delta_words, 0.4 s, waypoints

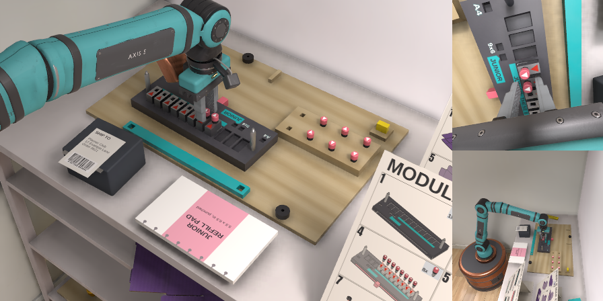R -48 929 1036, 0 100 0, -61 0 -79, 27. Camera 1820, -1 71 70, 100 1 0

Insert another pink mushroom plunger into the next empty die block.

R up 20 tipaway 0
